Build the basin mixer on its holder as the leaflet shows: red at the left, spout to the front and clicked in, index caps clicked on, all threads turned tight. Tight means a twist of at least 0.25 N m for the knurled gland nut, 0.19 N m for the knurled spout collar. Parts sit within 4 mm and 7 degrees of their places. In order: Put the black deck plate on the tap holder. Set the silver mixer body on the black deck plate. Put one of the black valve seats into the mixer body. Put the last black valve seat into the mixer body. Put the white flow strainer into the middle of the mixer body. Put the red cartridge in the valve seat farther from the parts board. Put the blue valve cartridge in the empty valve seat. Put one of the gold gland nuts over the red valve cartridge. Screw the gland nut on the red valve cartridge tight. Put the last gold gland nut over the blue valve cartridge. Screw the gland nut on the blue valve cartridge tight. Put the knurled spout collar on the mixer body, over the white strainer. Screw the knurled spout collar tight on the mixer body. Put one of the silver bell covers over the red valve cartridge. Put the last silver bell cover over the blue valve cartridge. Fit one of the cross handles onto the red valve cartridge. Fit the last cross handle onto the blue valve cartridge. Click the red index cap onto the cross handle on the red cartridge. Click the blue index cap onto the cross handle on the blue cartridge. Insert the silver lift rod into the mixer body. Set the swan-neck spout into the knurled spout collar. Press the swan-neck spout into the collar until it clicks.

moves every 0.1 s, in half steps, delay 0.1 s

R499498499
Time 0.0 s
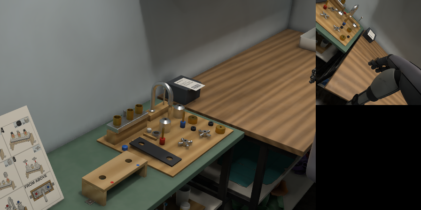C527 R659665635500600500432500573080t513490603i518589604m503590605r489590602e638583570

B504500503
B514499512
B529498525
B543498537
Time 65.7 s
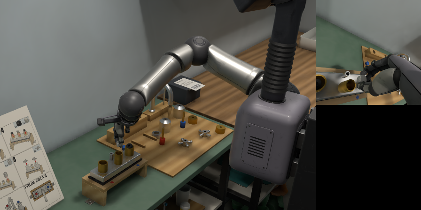C527 R488695567501600500477500597011t512527605i520551606m506550605r492535549e542628598

hold
hold
hold
hold
Rt503510497
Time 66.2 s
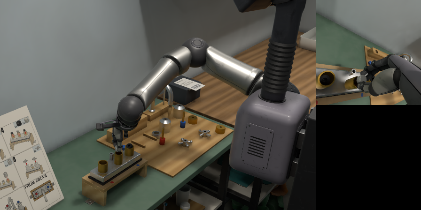C527 R487697565501600500476500597011t512527605i520551606m506550605r492535549e540629596

hold
R502500501
hold
hold
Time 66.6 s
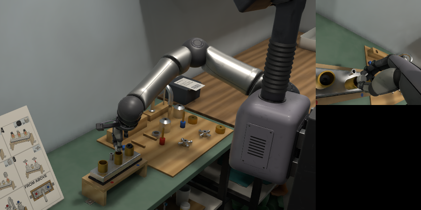C527 R487697565501600500476500597010t513527605i520551606m506550605r492535549e540629596

Ri499493498
hold
hold
R505500497501500506500
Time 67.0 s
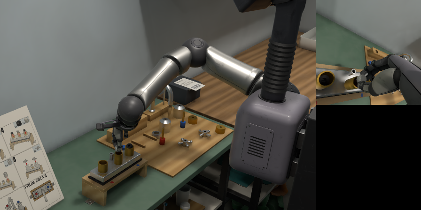C527 R487697565501600500476500597010t513527605i521551606m506550605r492535549e540629596

R508502496500500510500
R508502496
R507502498
R504506498
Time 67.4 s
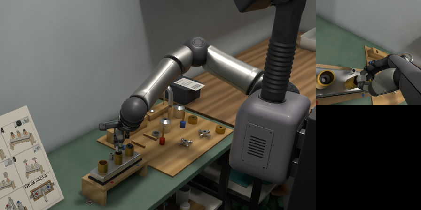C527 R488697565497600500476499597010t513527605i521551606m506550605r492535549e541629597

R501512498502500501500
R501518498
R501518498
R501514498
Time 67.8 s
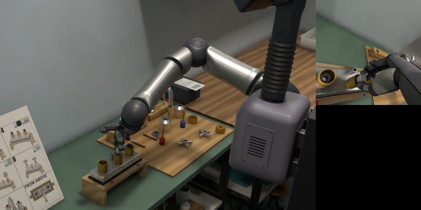C527 R488699565496600500476499597010t513527605i521551606m506550605r492535549e541629597

hold
hold
hold
Rt501505499i499496499m500499500
Rt499500500i500499500m500500501
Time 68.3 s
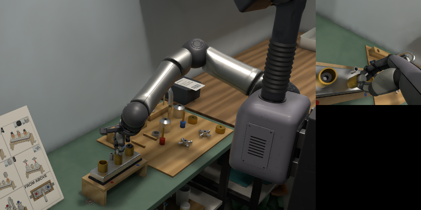C527 R488700565496600501476498597010t513527605i521551606m506550605r492535549e540630596

Rt500498500i500502500m500502500
Rt500497500i500503500m500503500
Rt501497500i500504500m500505500
Rt500493500i500509500m500510501r500499502
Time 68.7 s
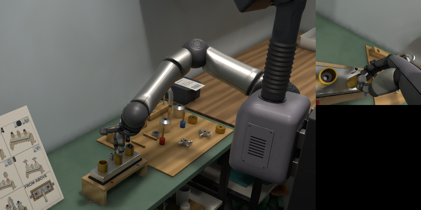C527 R488700565496600500476499597014t513525605i521553606m506550604r492535549e540630596

Rt500495499i500508499m500511501r500499504
Ri499504499m500511501r500499505
Rm500502500r500500504
Ri499499500r500500503
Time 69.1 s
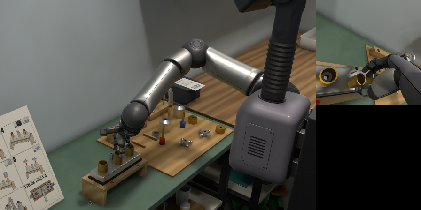C527 R488701565496600500476499597028t513520604i521561605m506561605r492534552e540630596

R503492503t500505500i499495500m500496500r500500502
R507482511m500496500
R516474528500500497500i500495500m500496500e520488529
R530472549499500494500t500503500i500495500m500496500e535484549
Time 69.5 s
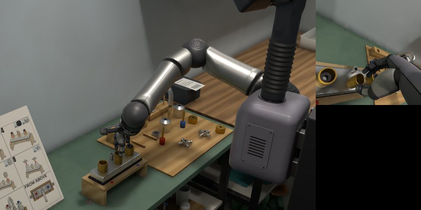C527 R489700566496600500476499597023t513522604i520557605m506559605r492534555e541630597

R535478562498500493500t500503500i500495500m500496500e542488557
R534488560499500494500i500495500m500496500
R526496544499500494500t500503500i500495500m500496500
R514498524t500503500i500495500m500496500
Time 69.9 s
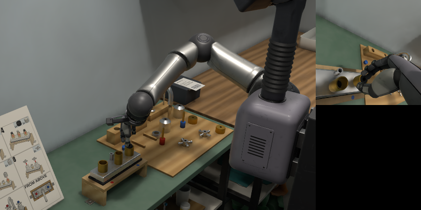C527 R493697574499600499476500597014t513526604i520551605m506554605r492534555e546627604

R508506509t500504500i500494500m500496500
R502516501t500504500i500494500m500496500
R501524498t500504500i500495499m500496500
R501524498t500504500i500496499m500495500
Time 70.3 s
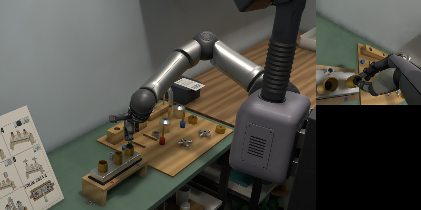C527 R495697577500600499476501597005t513530604i520545606m506549605r492534555e548627607

R501520498t500504500m500495500
R501516498t500504500m500495500
R501514498t500504500
Rt500504498i499498499m499498499
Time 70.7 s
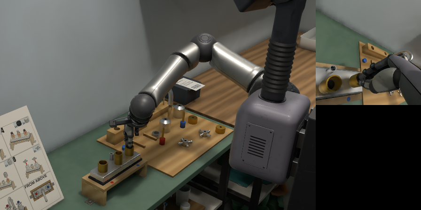C527 R495701577500600499476501597000t513533605i520542605m506544605r492534555e547629606

R500498497t500509497i498496499m499497498r500500498
R500484497t500504498i499497499m500498499
R500474497r500500497
R501468498e507490503
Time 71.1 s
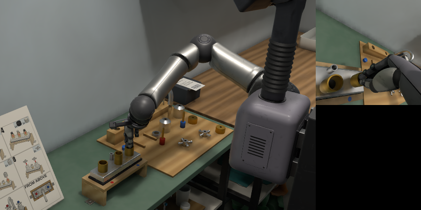C527 R495701577500600499476501597000t512536604i520542605m505542605r492534554e547629606

R501472498r500500498
Rr500501498
hold
hold
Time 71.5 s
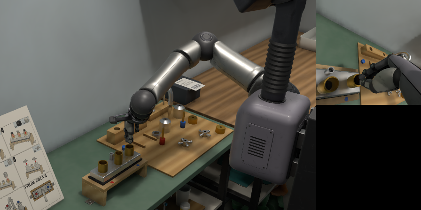C527 R495697577500600499476501597000t513535604i520541605m506542605r492534551e548627607

hold
R507492513500502500500
R517490529500504500500t500499500i500503501m500504500r500499501
R532498559502506501500t500490501i502512502m501513501r500499503
